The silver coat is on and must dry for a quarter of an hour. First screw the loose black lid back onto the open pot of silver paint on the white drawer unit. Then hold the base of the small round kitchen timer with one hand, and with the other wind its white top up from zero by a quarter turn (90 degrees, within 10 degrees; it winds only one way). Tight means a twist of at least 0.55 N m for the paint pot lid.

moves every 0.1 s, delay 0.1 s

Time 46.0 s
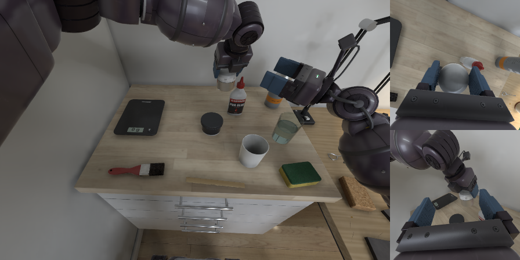C548 R548552347422489562562503579094e620599251 L527568377492588546599500517060e451508325

R500500500502500500500 L518457470500487500500
L517457470501487501500e520473488
R500500501501500501500 L516458471501488501500e519472486
R500499501502500501500 L515463475501489500500
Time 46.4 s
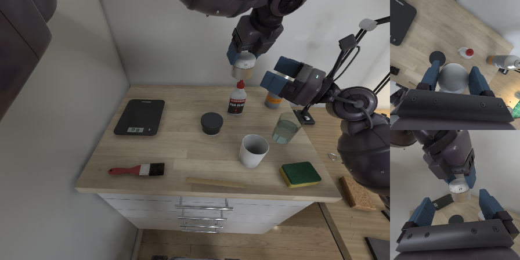C548 R548552347422488561561501579094e619600251 L534550364483588545594500535060e458497321

L511472481501491500500
L506485490
hold
hold
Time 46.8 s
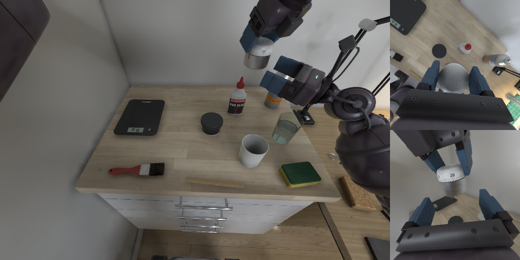C548 R548552347422486561561500579094e617601251 L538540357478587544590500545060e464490317

hold
hold
R484498511
R470496522
R469495523
